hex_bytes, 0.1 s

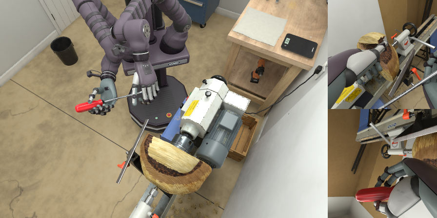R -294 694 396, -21 -56 -80, 23 77 -60, 17, tips 11 25 139, 25 58 140, 5 55 139, -12 50 134, -27 54 120. L -135 740 474, -32 94 -12, -52 -7 85, 0, tips 71 -109 89, 23 -80 119, 5 -84 127, -13 -78 121, -31 -68 103. Camera 2053, -3 88 48, 100 3 0

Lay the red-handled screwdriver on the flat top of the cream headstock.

7F37DF8187F8866832F948008008008008008008008008008008008008008008007F68428297A38297A2FFF800800800800800800800800800800800800800800800
